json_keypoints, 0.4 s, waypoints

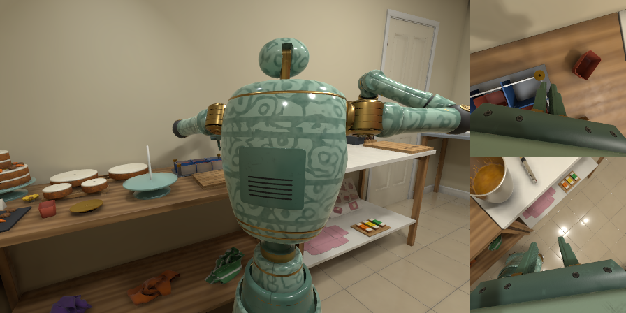R 409 -293 1110, 40 1 -91, 25 -96 9, 40. L 559 464 962, 29 7 -95, 28 -96 1, 7. Base. Camera -697 -114 1222, 91 35 -22, 35 -93 -3
{"right": {"points": [360.2, -294.8, 1219.8, 401.3, -264.0, 1107.2, 416.2, -322.2, 1112.9]}, "left": {"points": [524.4, 455.0, 1076.6, 562.8, 450.6, 962.2, 555.2, 476.6, 961.8]}, "base": [0.0, 0.0, 0.000]}

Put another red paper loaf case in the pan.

{"right": {"points": [360.7, -295.2, 1220.1, 401.8, -264.8, 1107.4, 416.4, -323.1, 1113.2]}, "left": {"points": [587.7, 403.2, 1063.8, 630.2, 385.9, 952.0, 632.2, 414.3, 952.0]}}
